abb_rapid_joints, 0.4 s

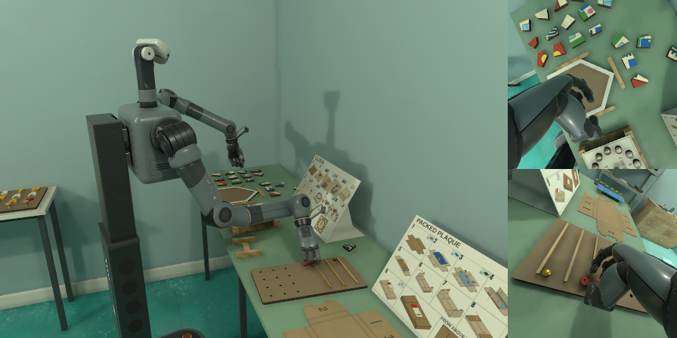R joints 15 11 -10 69 -18 -97 132, 523 -375 28, 18 -3 -98, -48 -88 -6, 9, tips 17 28 108, 26 64 109, 6 44 75, -13 41 67. L joints 72 77 -94 90 103 -53 111, 601 355 190, 8 -70 -71, -8 -71 70, 14, tips 17 -25 107, 26 -68 109, 6 -44 74, -13 -40 67. Torso joints 789. Base. Camera -291 -1381 830, 46 83 -32, 87 -49 -2
T_ROB_R: MoveAbsJ [15.4,11.0,-9.9,69.2,-17.7,-97.0,132.1], vmax, fine, tool0;
T_ROB_R: g_MoveTo 9.1;
T_ROB_R: Set_thumb [17.1,28.4,107.7];
T_ROB_R: Set_index [25.5,64.4,109.2];
T_ROB_R: Set_middle [5.6,43.8,74.8];
T_ROB_R: Set_ring [-13.1,40.7,67.1];
T_ROB_L: MoveAbsJ [71.9,77.1,-94.5,89.6,102.6,-52.7,111.2], vmax, fine, tool0;
T_ROB_L: g_MoveTo 14.4;
T_ROB_L: Set_thumb [17.0,-25.0,107.3];
T_ROB_L: Set_index [25.9,-67.7,108.5];
T_ROB_L: Set_middle [5.6,-44.1,74.4];
T_ROB_L: Set_ring [-13.1,-40.2,66.8];
Set_torso [789.0];
Set_base [0.0,0.0,0.0];

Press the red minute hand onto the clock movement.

T_ROB_R: MoveAbsJ [15.6,11.2,-10.6,68.4,-16.6,-100.1,126.9], vmax, fine, tool0;
T_ROB_R: g_MoveTo 9.3;
T_ROB_R: Set_index [25.0,64.5,109.1];
T_ROB_R: Set_middle [5.6,43.0,74.4];
T_ROB_R: Set_ring [-13.3,40.7,67.2];
T_ROB_L: g_MoveTo 14.1;
T_ROB_L: Set_thumb [16.9,-25.0,107.3];
T_ROB_L: Set_index [25.6,-67.0,108.5];
T_ROB_L: Set_middle [5.6,-44.2,74.0];
T_ROB_L: Set_ring [-13.1,-40.2,66.9];
Set_base [0.0,-0.2,0.0];
